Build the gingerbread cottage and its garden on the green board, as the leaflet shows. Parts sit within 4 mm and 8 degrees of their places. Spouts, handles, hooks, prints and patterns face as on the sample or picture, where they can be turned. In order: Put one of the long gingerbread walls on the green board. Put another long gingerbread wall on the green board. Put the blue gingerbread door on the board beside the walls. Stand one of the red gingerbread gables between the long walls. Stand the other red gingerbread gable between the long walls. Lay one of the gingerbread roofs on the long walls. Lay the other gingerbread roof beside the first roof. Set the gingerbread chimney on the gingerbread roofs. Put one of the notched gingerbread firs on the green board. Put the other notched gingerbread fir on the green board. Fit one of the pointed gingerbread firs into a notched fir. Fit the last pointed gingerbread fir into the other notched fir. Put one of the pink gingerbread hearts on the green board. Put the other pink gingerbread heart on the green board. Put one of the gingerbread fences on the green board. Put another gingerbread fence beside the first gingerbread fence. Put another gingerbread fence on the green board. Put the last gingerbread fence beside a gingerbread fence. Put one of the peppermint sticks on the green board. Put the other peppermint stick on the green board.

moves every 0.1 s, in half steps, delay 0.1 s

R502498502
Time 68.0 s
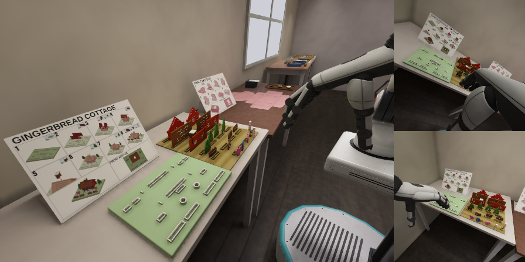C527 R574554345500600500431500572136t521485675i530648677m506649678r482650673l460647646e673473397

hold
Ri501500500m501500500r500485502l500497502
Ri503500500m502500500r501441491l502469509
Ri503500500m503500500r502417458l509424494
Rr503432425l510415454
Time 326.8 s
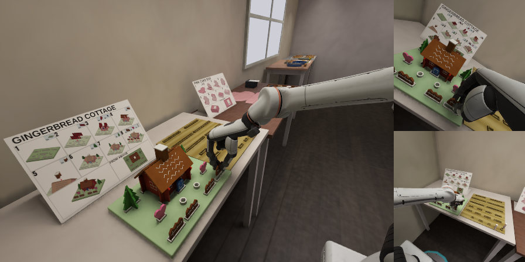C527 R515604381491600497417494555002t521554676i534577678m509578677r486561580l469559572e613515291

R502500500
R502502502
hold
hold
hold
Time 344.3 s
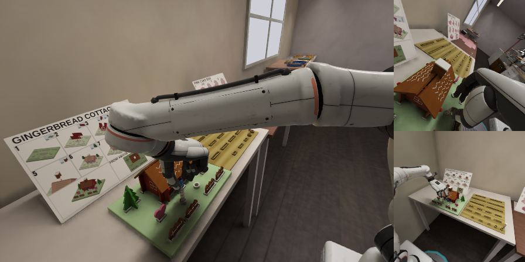C527 R485593356498600505555497583029t521541676i534592678m509592677r486558593l469556584e574521304

R562488585500500498500
R562490585
R562496585502500498500
R562498583
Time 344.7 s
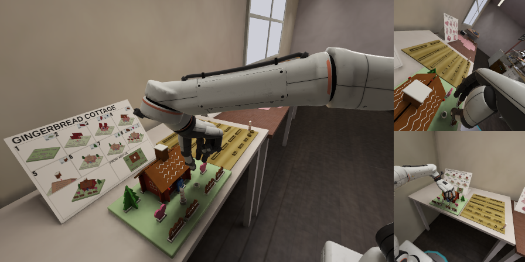C527 R498590375499600504555497583029t521541676i534592678m509592677r486557594l470555585e582519307

R562500583502500498500
R562502583
R562502585
R562502585502500498500
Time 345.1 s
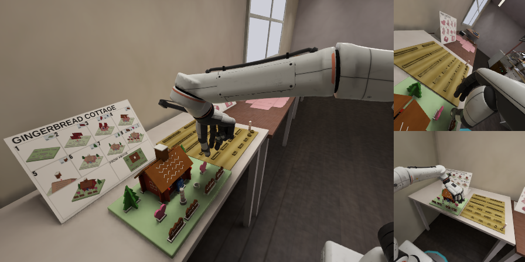C527 R509591391500600505555496583029t521541676i534592678m509592677r486557594l470555585e586518309

R562502585
R562502585
R562502585
R562502585502500498500
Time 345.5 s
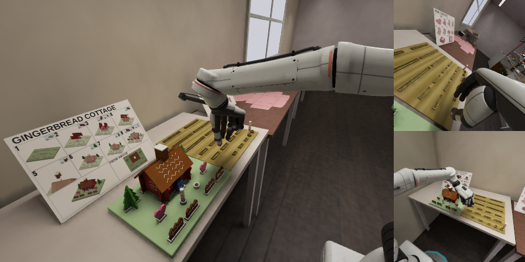C527 R524591412500600504555496584029t521541676i534592678m509592677r486557594l470555585e589518313

R562502585
R559502586
R560502584
R560502582502500498500
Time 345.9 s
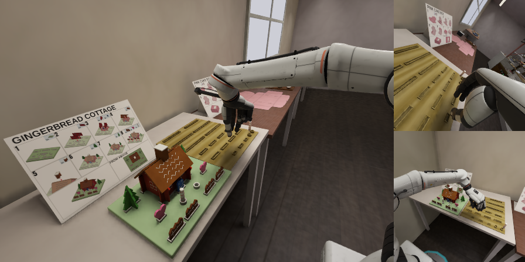C527 R536592428501600504555496584029t521541676i534592678m509592677r486557594l470555585e589519318

R562502585
R560504584
R562504585
R561504587
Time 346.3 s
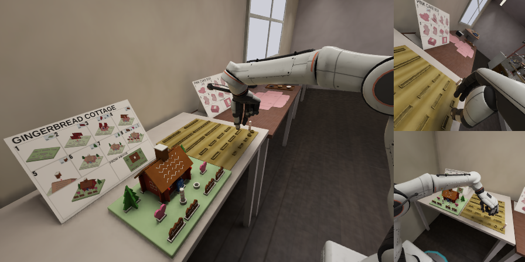C527 R550593449502600504555496584029t521541676i534592678m509592677r486557594l470555585e589523329

R558506584502500498500
R558508582
R551510574504500499500
R544510563
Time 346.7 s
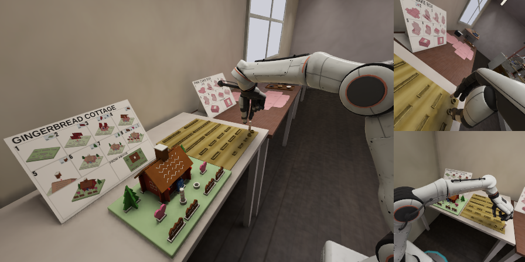C527 R563594468503600504554495584029t521541676i534592678m509592677r486557594l470555585e589529341

R530510543
R519508527
R510508512
R503504503
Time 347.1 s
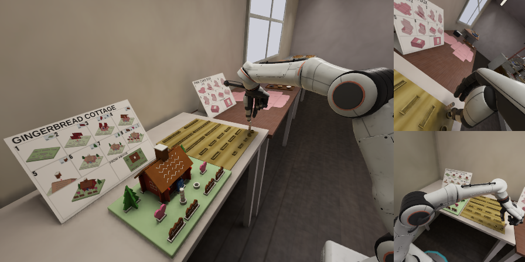C527 R569597476503600505554495584029t521541676i534592678m509592677r486557594l470555585e590532346

hold
R498498498
hold
hold
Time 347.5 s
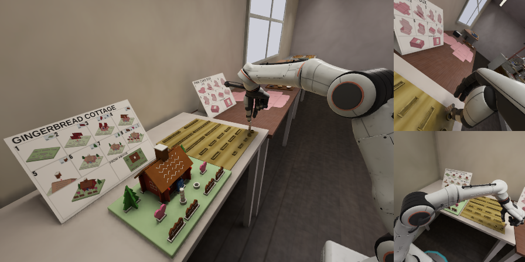C527 R569597477503600506554494584029t521541676i534592678m509592677r486557594l470555585e590532346

hold
hold
hold
R501498496
hold
R499498496
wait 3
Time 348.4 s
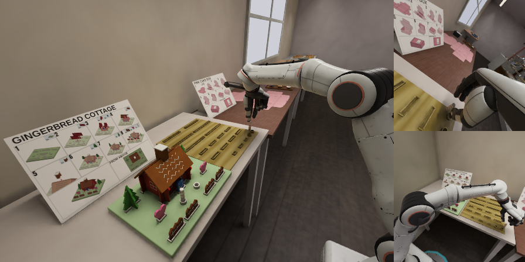C527 R569597476503600506554494584029t521541676i534592678m509592677r486557594l470555585e590531346

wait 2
R502516498500502498500
R504534499
R502542498
R502534498t500502500i500498500m500498500
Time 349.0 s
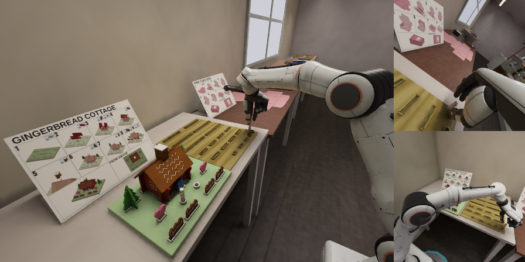C527 R569604477504600505555493583029t521541676i534592678m509592677r486557594l470555585e589532346

R500522498t500505500i500495500m500496500
R500508498
R501502496t500504500i500495500m500496500
Rt500504500i500495500m500496500
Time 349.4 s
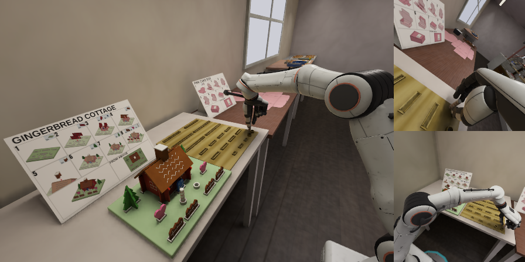C527 R569607477504600506555493583020t522546677i534587678m509588677r486557594l470555585e589532347

Rt500504500i500495500m500496500
Rt500504500i500495500m500496500
Rt500504500i500495500m500496500
Rt500504500i500495500m500496500
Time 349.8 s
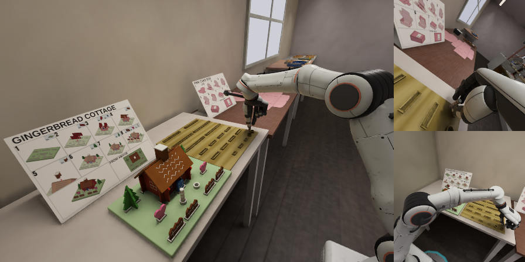C527 R569607477504600506555493583009t522551677i534580678m509582678r486557594l470555585e589532347

Rt500504500i500494500m500496500
Rt500499500i500499500m500496501
Rm500496500
Rt500503499i499497499m500500499
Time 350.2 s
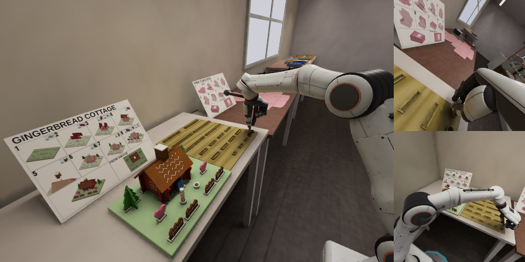C527 R569607477504600506555493583005t521551677i534577678m509578678r486557594l470555585e589532347

R500496498t500509498i499495499m500500499r500500498l500501498
R500482498i499495499r500500496l501500496
R499464496t501508498i499495498m500498499r500500496l501501496
R488450481m500497498r500500496l501501496
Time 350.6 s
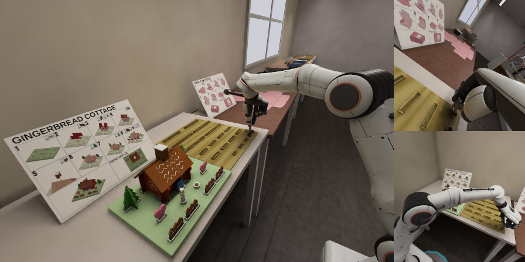C527 R569604477504600506555493583002t520554676i534576679m509579678r486557590l470556581e589532346

R475450462r500500496l501501496
R458458438498500500500r500500496
R445470421t502507498r500501496l500501497
R441482414t502508498i499495499m499496499r499501496l500501497
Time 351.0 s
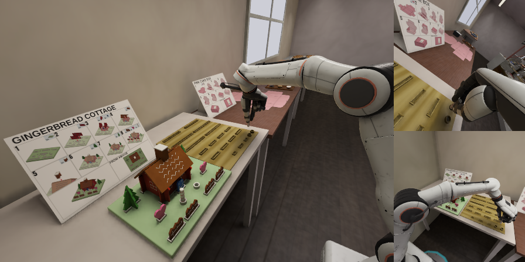C527 R561595465504600506555493583002t521554676i534576678m509579677r486557585l470557577e589527337

R439488411t502509497r499501496l500501497
R439492411i498494498r499501497l500501497
R439496413t502509497i498494498m500495498r500502497l500501498
R441498414
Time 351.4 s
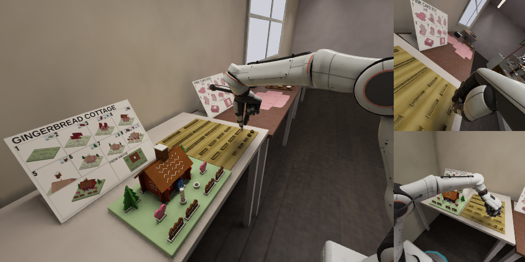C527 R547593446504600506555493583000t521555676i534575678m508578678r486559581l469559573e588522326

R439500411
R439498411r499502499
R439500413
R439500413496500501500
